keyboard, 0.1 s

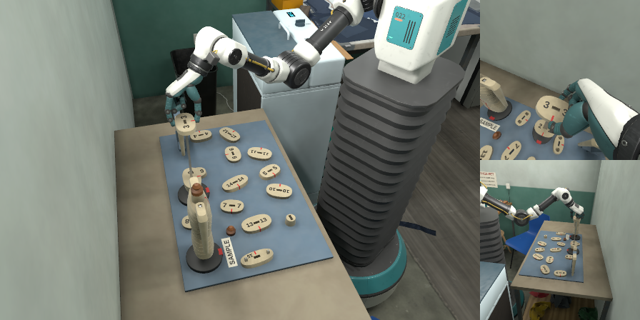R -155 665 883, 9 94 -34, -97 0 -25, 33, tips 16 14 124, 15 79 125, 6 45 63, -10 43 56, -22 42 51. Base. Camera 979, 0 68 73, 100 0 0

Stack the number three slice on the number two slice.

> f2 w1 x15
